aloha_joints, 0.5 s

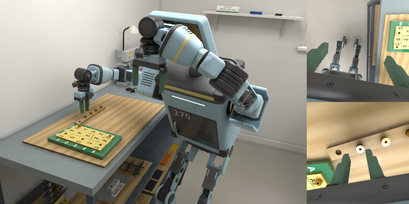R joints -39 69 77 114 -94 100 -98, 288 -584 916, 0 0 -100, -98 -19 0, 31. L joints 150 1 -73 69 -65 115 -102, 430 -35 1226, 1 0 -100, 0 -100 0, 110. Torso joints 383. Base. Camera 1132 492 1513, -76 -54 -37, -60 80 6
[2.618, 0.014, -1.280, 1.207, -1.129, 2.003, -1.772, 1.00, -0.678, 1.198, 1.340, 1.992, -1.639, 1.748, -1.702, 0.28, 0.383, 0.000, 0.000, 0.000]

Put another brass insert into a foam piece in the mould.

[2.631, 0.009, -1.276, 1.191, -1.127, 2.014, -1.777, 1.00, -0.724, 1.190, 1.390, 1.991, -1.627, 1.746, -1.714, 0.28, 0.377, 0.000, 0.000, 0.000]
